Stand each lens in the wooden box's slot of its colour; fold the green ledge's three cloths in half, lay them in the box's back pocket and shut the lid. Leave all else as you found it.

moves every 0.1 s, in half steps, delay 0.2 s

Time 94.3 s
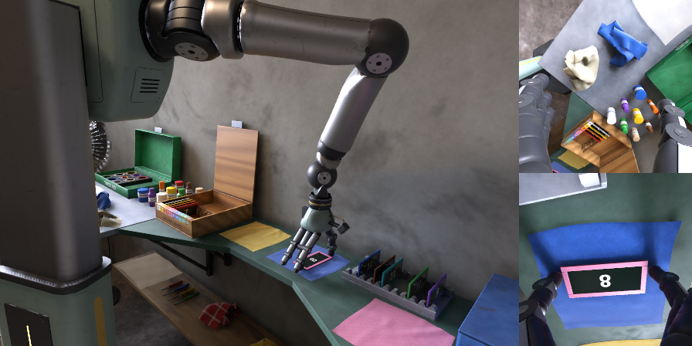C514 R545610457500600499423499436105t500437645i523602629m500559646r477602630e559480411 L353538543500600500506500600126t500576645i523426647m500426647r477426647e290454510

Ri500494504r500494505
Ri500494505m500491501r500493504
Rt500505500i500494504m500492501r500493504
R500500498t500503500i500497503m500495501r500498501
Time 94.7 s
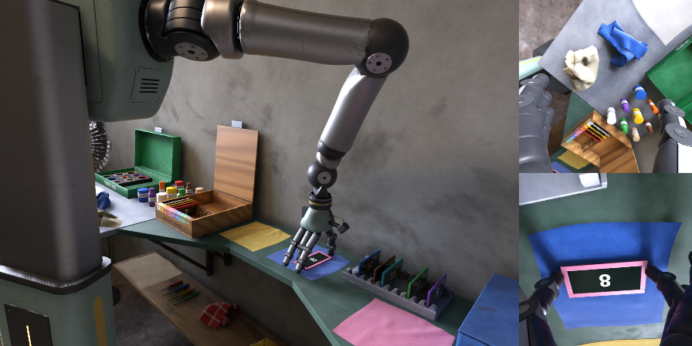C514 R545610457500600499423499436101t500438646i523595635m500557647r477594636e559480411 L353538544500600500506500600126t500576645i523426647m500426647r477426647e290454510

R500498498i500497502m500496500r500501500
R500496498t500502500i500501500r500504498
R500494498i500503498m500497500r500504497
R500494498t500501500i500505496m500499500r500505496
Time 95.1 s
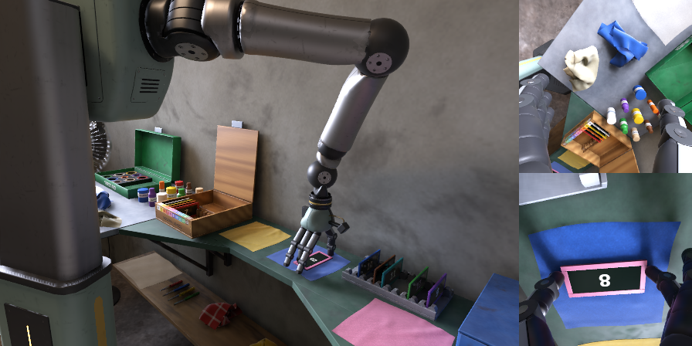C514 R545609457500600499423499436100t500439645i523591638m500556647r477591638e559480411 L353538544500600500506500600126t500576645i523426647m500426647r477426647e290454510

R500494498t500502500i500505496m500499500r500505496
R500494498t500501500i500509492m500504500r500509493
R500494498t500499500i500508494
Rm500504500
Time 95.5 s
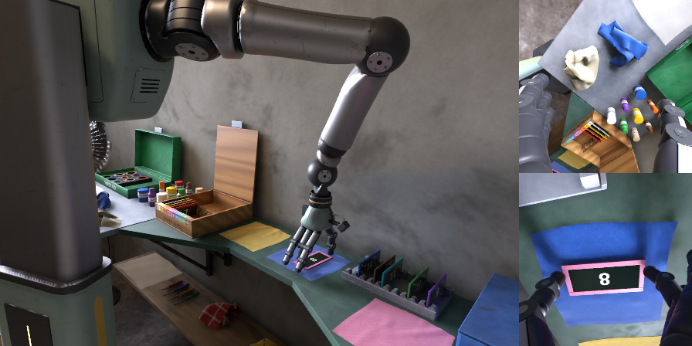C514 R545608457500600499423499436096t500440645i523596635m500554647r477596635e559480411 L353538543500600500506500600126t500576645i523426647m500426647r477426647e290454510

R500498500
Rr500501499
R498494498t500499500m500502500
R497482497t500495500m500506500
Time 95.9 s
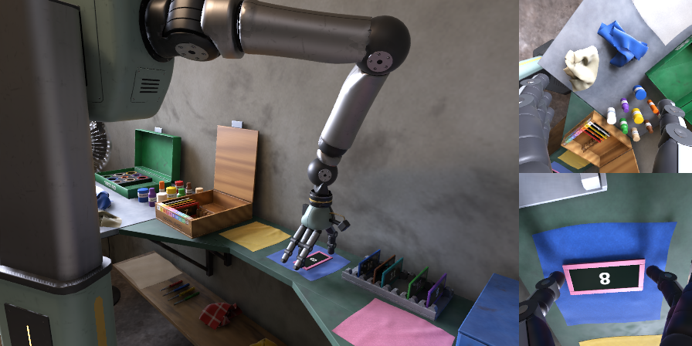C514 R546608457500600499423499436101t500440645i523603629m500558647r477602630e559479410 L353538543500600500506500600126t500576645i523426647m500426647r477426647e290454510

R500466498t500492500m500509500
R500446498t500490500m500509500
R503432495t500493500
R514422487m500503500
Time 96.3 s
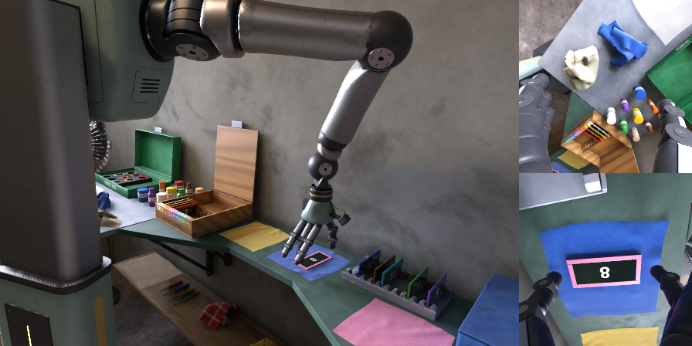C514 R545603457500600499423499436113t500434645i523603629m500565647r477602629e558478407 L353538544500600500506500600126t500576645i523426647m500426647r477426647e290454510

R528424478
R549450463500496500500
R569474449
R578490444500496500500
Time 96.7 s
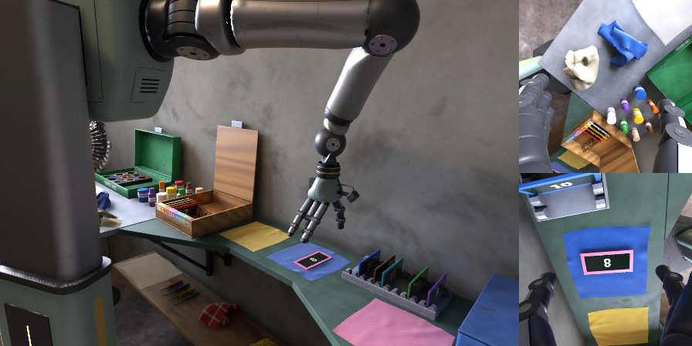C514 R550587454500600500423500436123t500429645i523603629m500570647r477602629e555472396 L353538543500600500506500600126t500576645i523426647m500426647r477426647e290454510

R578496443500496500500e487496466
R576498445500496500500
R576498443500496498500
R575496441500496498500
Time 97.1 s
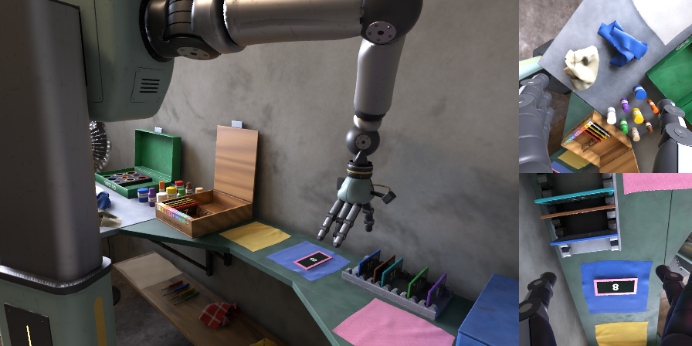C514 R567585442499600500426499433123t500429645i523603629m500570647r477602629e551469386 L353538543500600500506500600126t500576645i523426647m500426647r477426647e290454510

R574496445500496500500
R574496445500496500500
R574498445e502504500
R574502445500498498500
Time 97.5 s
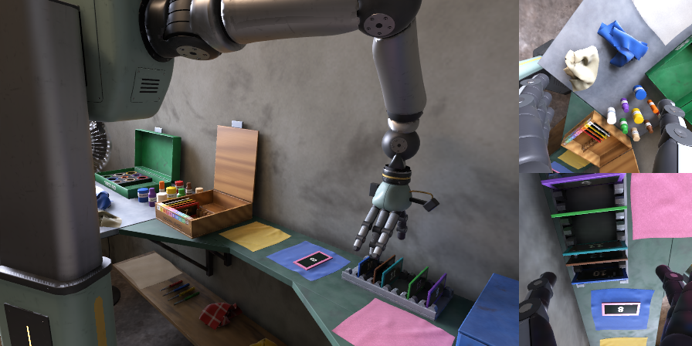C514 R584585430499600500428499431123t500429645i523603629m500570647r477602629e550467383 L353538543500600500506500600126t500576645i523426647m500426647r477426647e290454510

R568510447500496498500
R552524454
R538530467
R522526479
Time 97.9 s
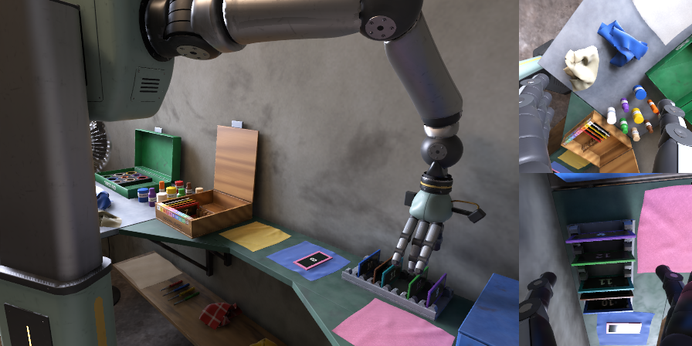C514 R600587418500600500430500429123t500429645i523603629m500570647r477602629e551468385 L353538543500600500506500600126t500576645i523426647m500426647r477426647e290453510

R512518487
R505506493
R499500496
hold
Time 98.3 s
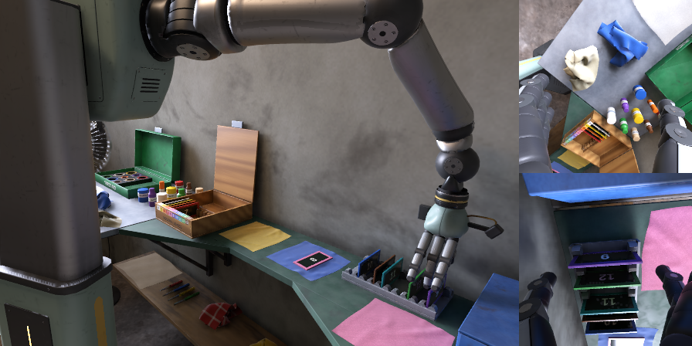C514 R605592414500600500430500429123t500429645i523603629m500570647r477602629e553470390 L353538544500600500506500600126t500576645i523426647m500426647r477426647e290453510

hold
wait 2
R496496501
hold
hold
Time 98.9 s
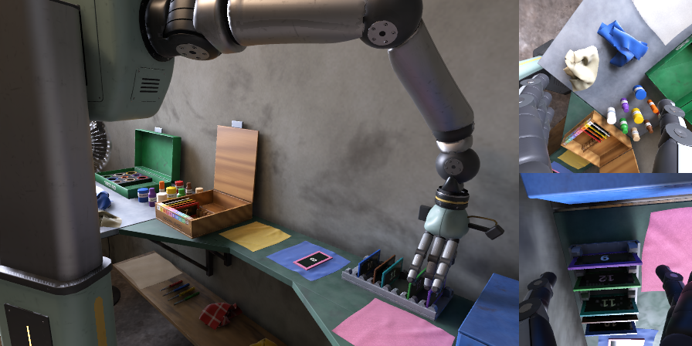C514 R605592414500600500430500429123t500429645i523603629m500570647r477602629e553470390 L353538543500600500506500600126t500576645i523426647m500426647r477426647e290453510

R497502497
R499508496
R500516498
R500520498
